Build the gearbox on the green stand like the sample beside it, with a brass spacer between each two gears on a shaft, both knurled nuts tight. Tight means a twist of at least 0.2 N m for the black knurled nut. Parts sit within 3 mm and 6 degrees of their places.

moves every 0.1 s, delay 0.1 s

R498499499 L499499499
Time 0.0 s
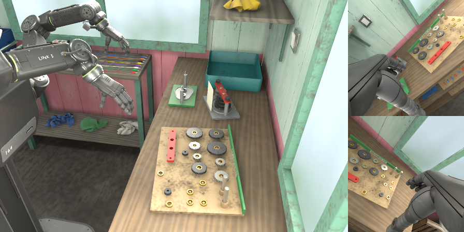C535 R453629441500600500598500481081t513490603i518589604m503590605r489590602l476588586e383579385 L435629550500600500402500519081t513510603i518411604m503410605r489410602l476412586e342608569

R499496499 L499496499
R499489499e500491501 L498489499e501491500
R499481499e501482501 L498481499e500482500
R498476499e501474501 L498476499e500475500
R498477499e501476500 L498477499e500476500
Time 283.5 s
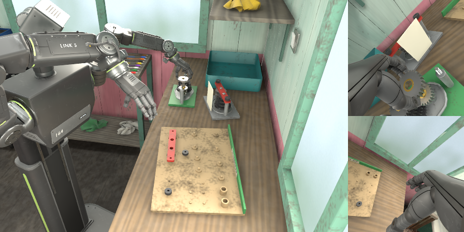C535 R474620426500600500589500454081t513490603i518589604m503590605r489590602l476588586e396567386 L512690607500600499401500514049t513492605i521431605m506431605r491464547l482465543e423623588

hold
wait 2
L499499499
L500501499
L500502499
L500503499
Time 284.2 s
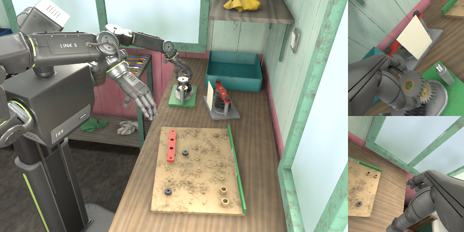C535 R474620426500600500589500454081t513490603i518589604m503590605r489590602l476588586e396567386 L512691608500600500401500514049t513492605i521431605m506431605r491464547l482465543e424623588

L499504499
L499505499
L499505499
L499505499
L498505499
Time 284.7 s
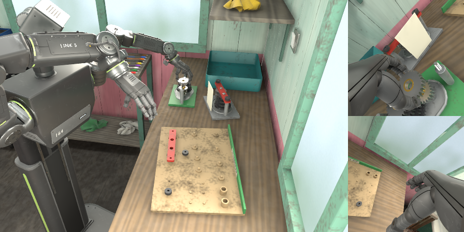C535 R474620426500600500589500454081t513490603i518589604m503590605r489590602l476588586e396567386 L512693608500600500401500514049t513492605i521431605m506431605r491464547l482465543e425624588

L498505499
L498504500
L499504500
L499504500
L499505499
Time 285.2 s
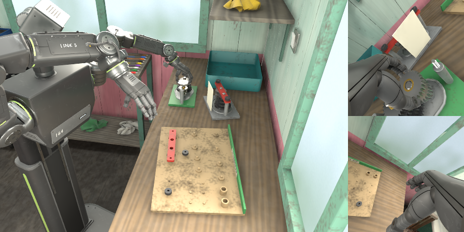C535 R474620426500600500589500454081t513490603i518589604m503590605r489590602l476588586e396567386 L512696608500600500401500514049t513492605i521431605m506431605r491464547l482465543e425626588

L498505499
L498504499
L498504500
L499504500
L499503499
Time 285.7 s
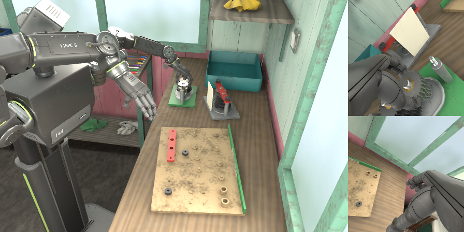C535 R474620426500600500589500454081t513490603i518589604m503590605r489590602l476588586e396567386 L512699608500600500401500514049t513492605i521431605m506431605r491464547l482465543e426627588

L499501499
hold
hold
hold
Lt501486499i499508499m500506499
Lt500499500i500501500m500501500
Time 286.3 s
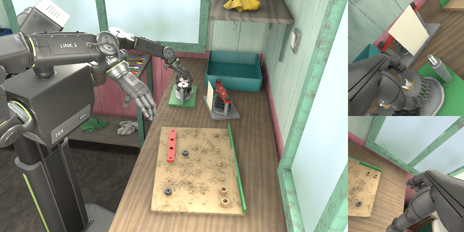C535 R474620426500600500589500454081t513490603i518589604m503590605r489590602l476588586e396567386 L512700608500600500401500514049t513492605i521431605m506431605r491464547l482465543e426627588

L499497499t500501500i500499500m500499500
L499495499t500501500i500498500m500498500
L498486499t500501500i500498500m500498500
L499477498t500502500i500497500m500497500
L504470493t500507500i500492500m500492500r500501503l500500502
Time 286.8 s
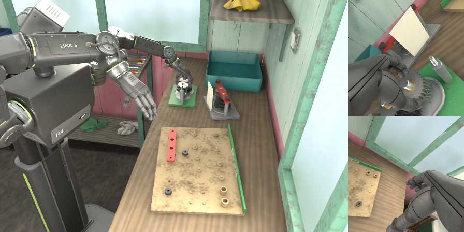C535 R474620426500600500589500454081t513490603i518589604m503590605r489590602l476588586e396567386 L512698608500600500401500514055t513495605i521428605m506428605r491464547l482465543e426627588

L511468485500499500500t500509500i499490500m500490500l500501503
L520475474t500506500i499493500m500493500r500501506l500502505
L527485465r500501504
L533494458500499500500r500500503l500500503
L535499454r500500502l501500501
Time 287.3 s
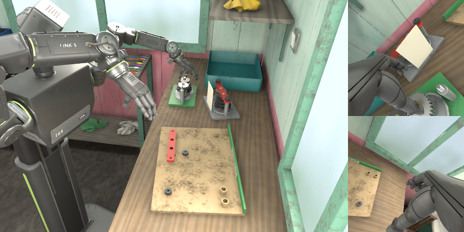C535 R474620426500600500589500454081t513490603i518589604m503590605r489590602l476588586e396567386 L519688600500600500401500513073t513504605i520418606m506419606r491466553l482467548e427621587

L530503454l501500501
L522506456500499499500r500500502l501500501
L510509453l500500501
L500511449500498499500l500500501
L493513440r500501501
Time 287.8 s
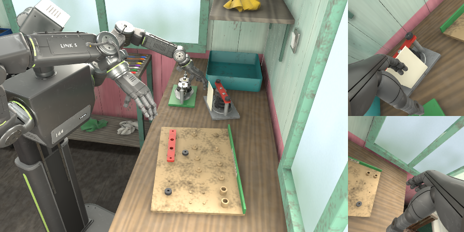C535 R474620426500600500589500454081t513490603i518589604m503590605r489590602l476588586e395567386 L529690582500600501401500512073t513504605i520418606m506419606r491466555l482467550e437619585

L490514434
L489515430499499500500
L489516429
L486515429499498500500
L482514431
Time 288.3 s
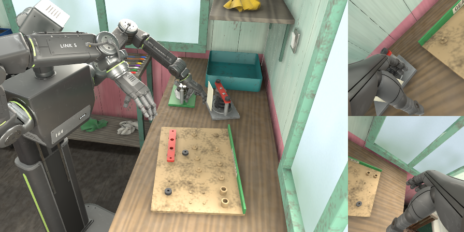C535 R474620426500600500589500454081t513490603i518589604m503590605r489590602l476588586e396567386 L526697555499600501401499510073t513504605i520418606m506419606r491467556l482467550e442616583

L475512433500498499500
L470511435500498499500
L465510436
L463510438499498499500
L461510438
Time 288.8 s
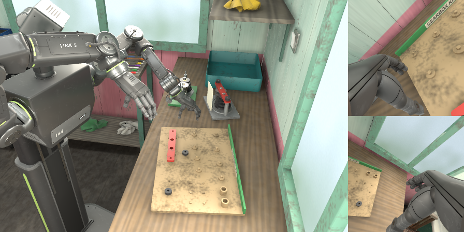C535 R474620426500600500589500454081t513490603i518589604m503590605r489590602l476588586e396567386 L515702528500600501400500508073t513504605i520418606m506419606r491467556l482467550e448623582

L461510439
L463509443500499500500
L467508449500499500500
L473506459
L480504469
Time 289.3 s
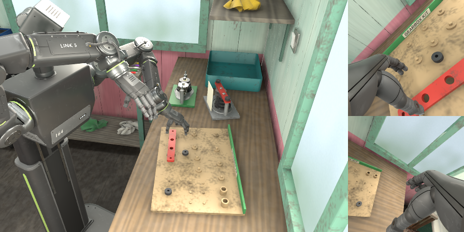C535 R474620426500600500589500454081t513490603i518589604m503590605r489590602l476588586e396567386 L501706505501600500400501506073t513504605i520418606m506419606r491467556l482467550e459635577

L487502481
hold
hold
hold
hold
L499506500500499500500t500495500i500505500m500505500
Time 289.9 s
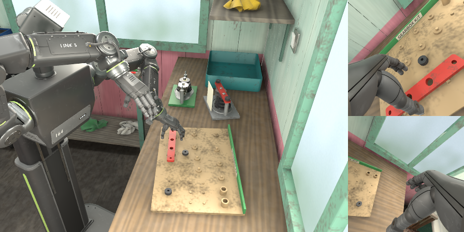C535 R474620426500600500589500454081t513490603i518589604m503590605r489590602l476588586e396567386 L497707499500600500400500506073t513504605i520418606m506419606r491467556l482467550e464642573

L498513500t500489500i500510500m500511500
L498519500t500489500i500511500m500512500
L498521499t500490500i500509500m500505500
L498520499t500497500i500504500m500504500e505506496
L498516500t500497500i500503500
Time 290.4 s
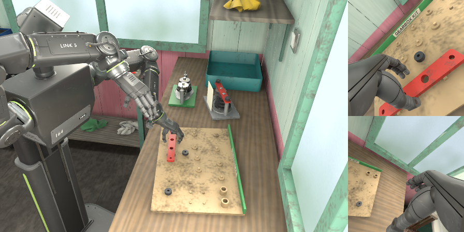C535 R474620426500600500589500454081t513490603i518589604m503590605r489590602l476588586e396567386 L497713499500600500400500505048t513491605i520431606m506430606r491467556l482467550e464644572

L498510500t500494499i500503499m500505499r500500499
Lt500500499i500501500m500501500
Lt499500500
Lt500502500
hold
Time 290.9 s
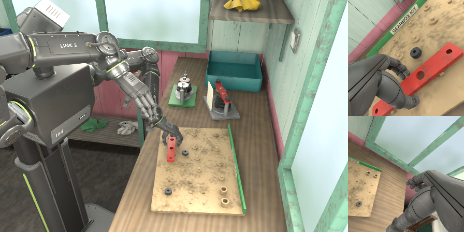C535 R474620426500600500589500454081t513490603i518589604m503590605r489590602l476588586e396567386 L497717499500600500400500505044t513489604i520432606m506432606r491467555l482467550e465646571

L499499499
Lt500494500i500505500m500506500
L499498499t500489500i500511500m500512500
Lt500488500i500512500m500512500
Lt500490498i500505499m500505498l500500499
L499499500t502476493i499510497m499510495r500499498l500500498
Lt504462483i498517493m499517491r500500497l501500498
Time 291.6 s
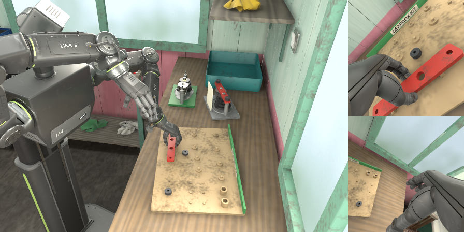C535 R474620426500600500589500454081t513490603i518589604m503590605r489590602l476588586e396567386 L497717499500600500400500505028t513482604i520441606m506441606r491467555l482467550e466646571

Lt505462482i498519493m499519491l501499498
Lt505461481i498521493m499521491r500500498l501499498
Lr500500498
Li497520493r500500498l500500498
Lt504465484i496518494m499519492r500500498
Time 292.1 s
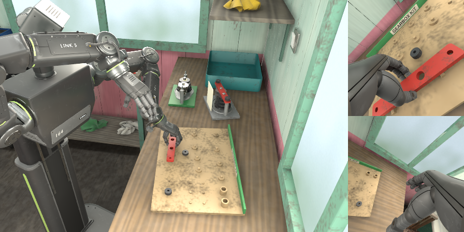C535 R474620426500600500589500454081t513490603i518589604m503590605r489590602l476588586e396567386 L497717499500600500400500505026t513479604i521442605m506441605r492466551l482466546e466646571

Lt504468486i497517495m499517493r500500498l500500498
Lt504470488i498516495m498516494r500499498
Lt503472489i498515496m498515494r500499498l500499498
L499497500t503473490i498514496
L499494500m499514495r500499499
L499487501t503474491r500499499
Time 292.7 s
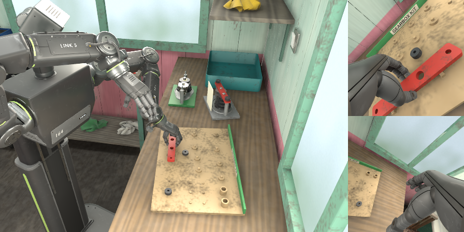C535 R474620426500600500589500454081t513490603i518589604m503590605r489590602l476588586e396567386 L497717499500600500400500505026t513480604i520441605m505441605r492466548l482465543e466646571

L500480503
L503476510
L508475520
L513476532500501500500
L518475543
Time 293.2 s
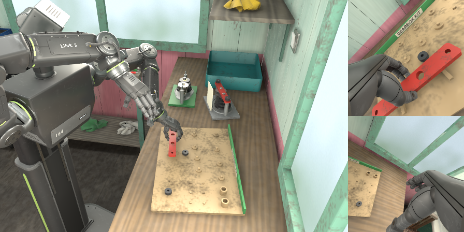C535 R474620426500600500589500454081t513490603i518589604m503590605r489590602l476588586e396567386 L498710502500600500400500505027t513480604i520441605m504441605r492465547l482465543e463640574

L521474551500501500500
L523472556500501500500
L524471558
L524471558500501499500
L523470559500502499500t501473490r500499499
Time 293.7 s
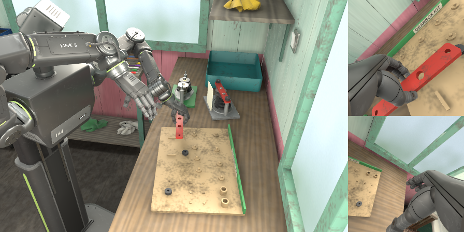C535 R474620426500600500589500454081t513490603i518589604m503590605r489590602l476588586e396567386 L507700522499600500400499506027t513480604i520441605m504441605r492465547l482465543e448624582

L521470559
L518468560
L514467560500501499500e475470498
L511468561e477473497
L509470562500501499500e482478496
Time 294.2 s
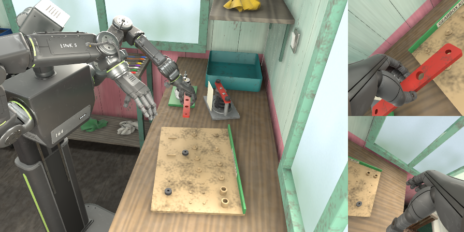C535 R474620426500600500589500454081t513490603i518589604m503590605r489590602l476588586e396567386 L515689546500600500400500508026t512480604i520441605m504441605r492464547l482465543e435611584

L509476564501502499500e485489499
L509483566
L508490568
L505495569500501500500
L500498569500502500500
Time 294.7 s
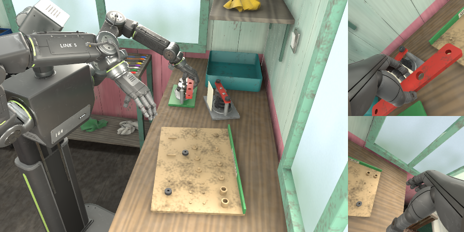C535 R474620426500600500589500454081t513490603i518589604m503590605r489590602l476588586e396567386 L520680572500600500401500510026t512480604i520441605m504441605r492464547l482465543e428607584

L494499568
L488500565
L484501562501502499500
L483506556
L484514549501502500500
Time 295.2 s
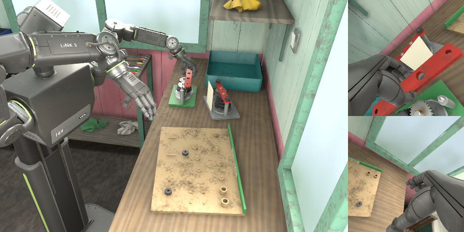C535 R474620426500600500589500454081t513490603i518589604m503590605r489590602l476588586e396567386 L518680600500600499401500512026t512480604i520441605m504441605r492464547l482465543e425618587

L487520537
L491521525
L494516514
L496509506
hold
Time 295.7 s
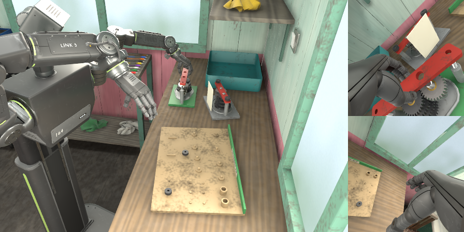C535 R474620426500600500589500454081t513490603i518589604m503590605r489590602l476588586e396567386 L514688615500600500401500514026t512480604i520441605m504441605r492464547l482465543e427625588

hold
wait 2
L498499499
L498501499500501500500
L497502499
L498502499
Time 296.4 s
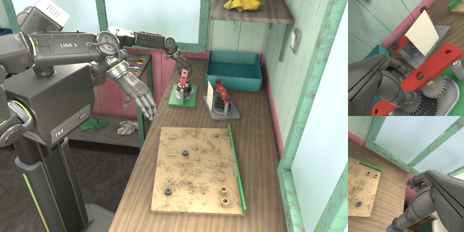C535 R474620426500600500589500454081t513490603i518589604m503590605r489590602l476588586e396567386 L513689615500600500401500514026t512480604i520441605m504441605r492464547l482465543e427626588

L498502499
L499502499
L498503499
L498503499
L498503499
